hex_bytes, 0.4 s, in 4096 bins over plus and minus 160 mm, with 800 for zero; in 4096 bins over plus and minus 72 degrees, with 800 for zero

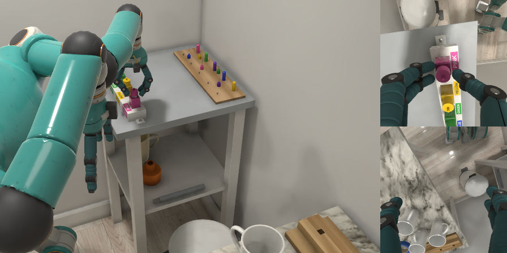R -170 606 691, 0 100 0, 0 0 100, 126, tips 0 -75 146, 12 74 147, -12 74 147. L -154 757 1177, 0 100 0, -97 0 -24, 26, tips 0 22 145, 12 -21 147, -12 -21 146. Base. Camera 847, 1 60 80, 100 -2 0

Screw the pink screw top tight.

8008008008008008000008008008008008008008008008008007EA7FF8007FB2CBCAA800800800800800800800800800800800800
